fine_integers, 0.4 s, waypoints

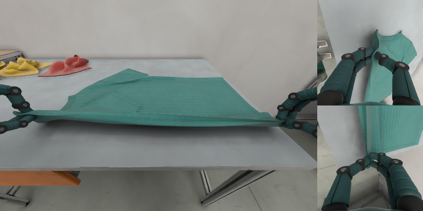R 363 -308 223, 46 2 -89, 89 0 46, 0, tips 0 -8 144, 12 6 145, -12 5 146. L 360 313 227, 46 0 -89, 89 1 46, 0, tips 0 16 143, 12 1 144, -12 2 144. Base. Head 0 40. Camera 193 0 406, 76 0 -64, 0 -100 0
36303,-30834,22297,19615,19633,4924,0,0,-780,14444,1152,609,14549,-1152,511,14645,36025,31254,22720,19462,19681,4691,0,0,1630,14344,1151,142,14430,-1152,226,14445,0,0,0,0,6999

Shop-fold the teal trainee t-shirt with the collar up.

35874,-30820,21882,19700,19719,4802,0,0,1657,12979,1152,-1161,13631,-1151,-1526,13577,35496,31266,22252,19488,19837,4591,0,0,-518,13302,1152,1699,13536,-1152,1810,13480,-3,-1,0,0,6988
